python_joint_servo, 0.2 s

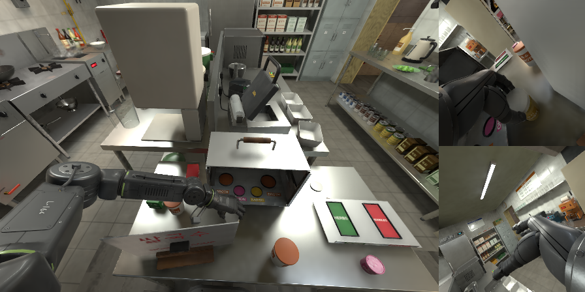R joints 16 108 23 132 41 -67 146, 464 -338 678, 95 27 -14, 30 -89 35, 81, tips 13 -10 103, 18 89 104, 3 90 105, -11 90 102, -24 88 86. L joints 68 33 -108 105 87 -20 -31, 377 -31 68, -1 -21 -98, 1 98 -21, 49, tips 13 -7 105, 18 -69 106, 3 -69 105, -10 -63 102, -23 -64 92. Torso joints 757. Base. Camera 135 3 670, 72 4 -70, 5 -100 0
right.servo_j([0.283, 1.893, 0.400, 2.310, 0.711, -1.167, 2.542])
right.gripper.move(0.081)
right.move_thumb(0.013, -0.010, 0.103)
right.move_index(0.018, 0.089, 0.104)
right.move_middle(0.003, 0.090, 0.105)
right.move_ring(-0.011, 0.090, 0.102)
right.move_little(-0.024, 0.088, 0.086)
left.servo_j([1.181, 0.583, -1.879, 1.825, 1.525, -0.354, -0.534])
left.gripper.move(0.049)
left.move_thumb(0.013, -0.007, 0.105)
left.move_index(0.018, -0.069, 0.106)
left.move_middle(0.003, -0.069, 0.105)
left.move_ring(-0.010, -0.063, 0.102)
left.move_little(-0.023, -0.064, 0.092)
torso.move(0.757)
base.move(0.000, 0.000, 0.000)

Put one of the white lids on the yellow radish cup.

left.servo_j([1.158, 0.576, -1.874, 1.799, 1.563, -0.347, -0.586])
left.gripper.move(0.035)
left.move_thumb(0.014, -0.026, 0.103)
left.move_index(0.017, -0.057, 0.104)
left.move_middle(0.003, -0.063, 0.104)
left.move_ring(-0.010, -0.062, 0.102)
